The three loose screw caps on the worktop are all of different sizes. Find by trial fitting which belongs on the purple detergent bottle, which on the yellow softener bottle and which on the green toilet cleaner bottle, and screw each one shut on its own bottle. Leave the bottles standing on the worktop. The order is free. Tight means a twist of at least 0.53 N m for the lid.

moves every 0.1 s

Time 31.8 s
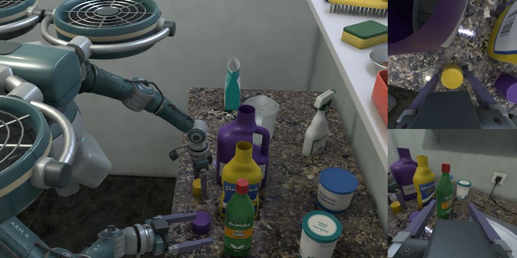C535 R508704430588526541542500409080e441657362 L508747511505600501529500404070e463652507

L500509500
hold
hold
hold
L500500501500500500492
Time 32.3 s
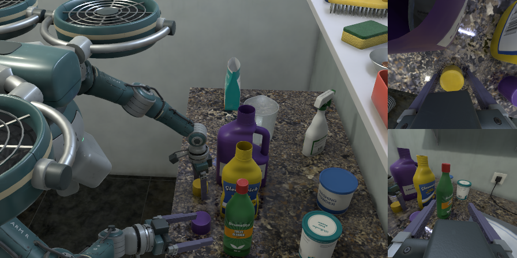C535 R508704430588526541542500409080e441657362 L508750511505600502529500404070e463654504

hold
hold
L501500499500500500492
hold
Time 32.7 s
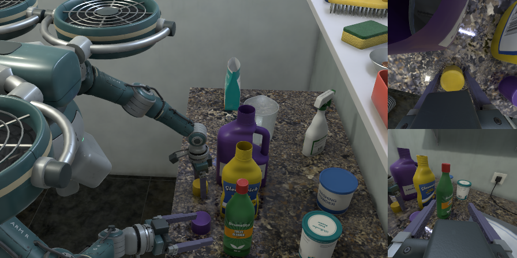C535 R508704430588526541542500409080e441657362 L508750511505600502529500404056e463654504

L500500500500500500492
hold
L500500500500500500492
hold
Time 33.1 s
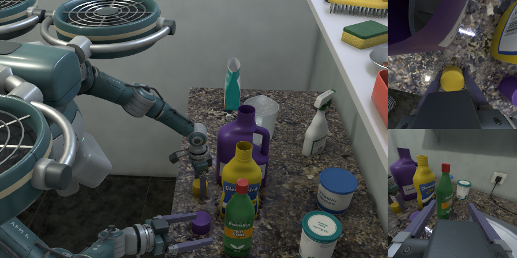C535 R508704430588526541542500409080e441657362 L509750511505600502529500404052e463654504

hold
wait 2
L500496500500499500500
L500491500
L500482500500498500500
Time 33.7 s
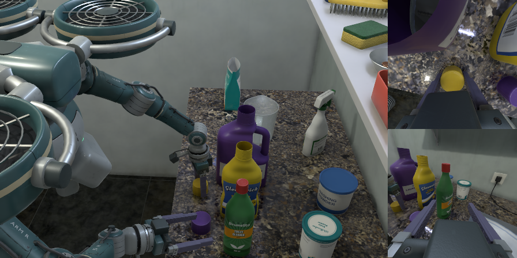C535 R508704430588526541542500409080e441657362 L509748511505600502530500405052e463653506

L500473499500497500500e495478528
L501461497500496500500
L501452495499495500500
L503444491499495500500
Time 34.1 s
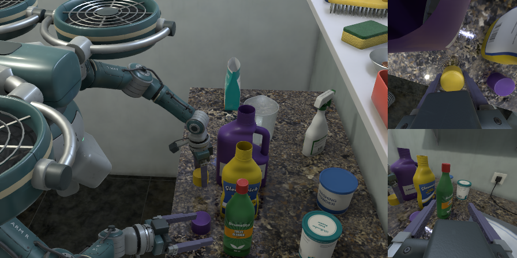C535 R508704430588525541542500409080e441657362 L509735510505600502534500406052e461643517

L505438488500495500500
L509436484500495501500
L512434482500494501500
L516434479499494501500
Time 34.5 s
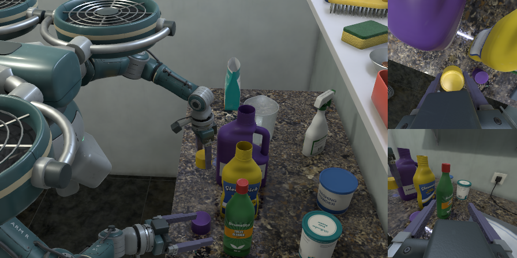C535 R508704430588525541542500409080e441657362 L512710505505600503541500409052e460633523

L519434479499494500500
L522437478499495500500
L525440478500494500500e525485480
L528448477500494501500e528485473
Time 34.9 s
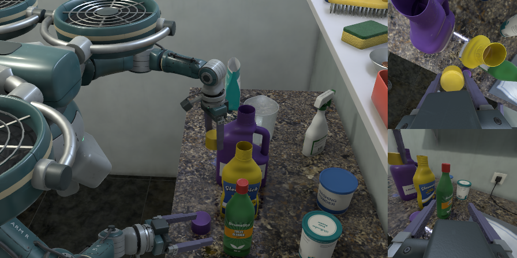C535 R508704430588525541542500409080e441657362 L520686497505600503548500413052e466628519

L530457478500494500500
L530468479500495500500
L529478481500495499500
L526488485500496500500
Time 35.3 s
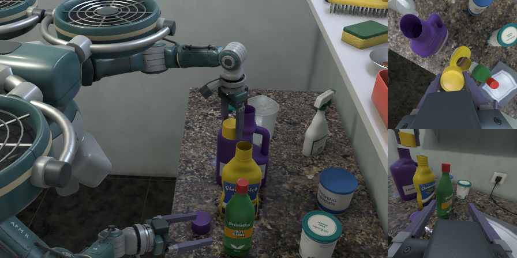C535 R508704430588525541542500409080e441657362 L531672489504600503555500416052e477622505

L522495488500497499500
L516498492500498499500
L510500495
L504500498500499500500
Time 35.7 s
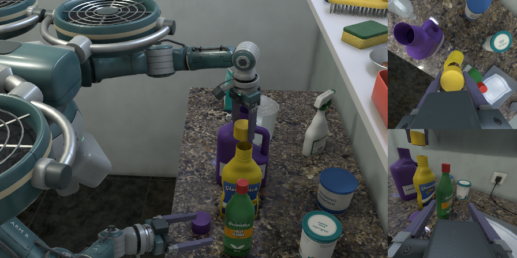C535 R508704430588525541542500409080e441657362 L537671485504600503558500418052e481620496

L502500499
hold
hold
hold
L500503500500500498500
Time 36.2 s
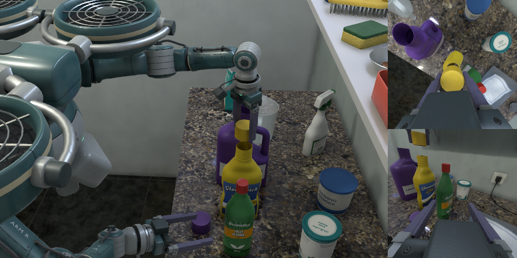C535 R508704430588526541542500409080e441657362 L538671485504600503558500419052e482619495

L500506500501500495500
L500510501501500491500
L499513501501500489500
L499514500500500488500
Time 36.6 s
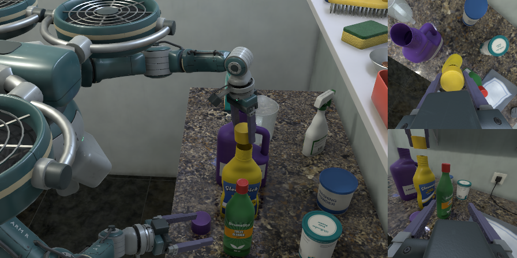C535 R509704430588526541542500409080e441657362 L538674485515599505558495419052e478624503

L499513499500500489500
L499510499500500492500
L500508500
L502506500
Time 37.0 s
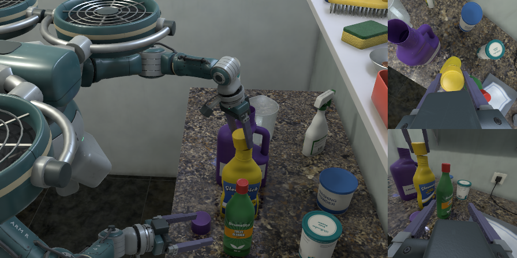C535 R508704430588526541542500409080e441657362 L538678485526597505557489419052e474627509

L503505501
L503503500
L503502500
L502502500500500502500
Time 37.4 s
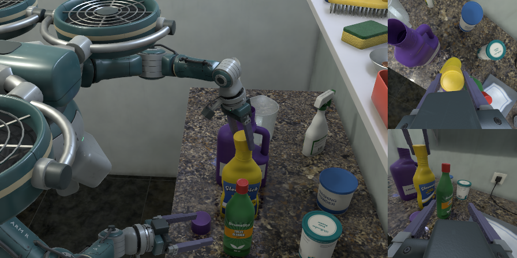C535 R508704430588526541542500409080e441657362 L539680485525597505557489419052e475628508

L502502500500500503500
L501502500500500506500
L501502500500500508500
L501502500499500509500
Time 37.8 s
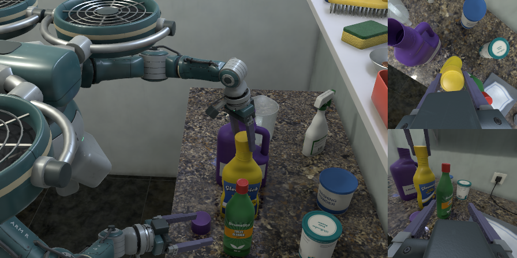C535 R508704430588525541542500409080e441657362 L539681485518598504558493419052e477627504

L500502500499500510500
L500503500499500509500
L499503500500500507500
L499502500500500504500
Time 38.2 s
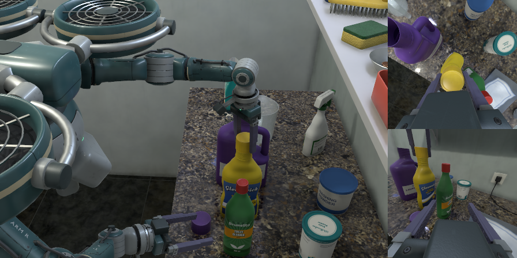C535 R508704430588525541542500409080e441657362 L539682485506600503558499419052e481625495

hold
hold
hold
L500504501
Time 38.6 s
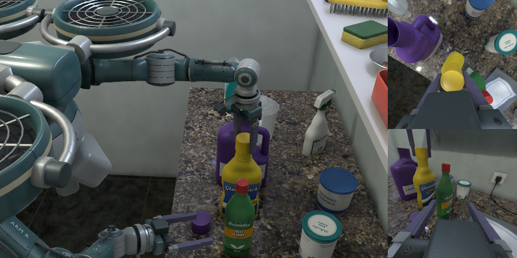C535 R508704430588526541542500409080e441657362 L539682485505600503558500419052e482624493

L500508500
L499511500
L500511500
L500510501
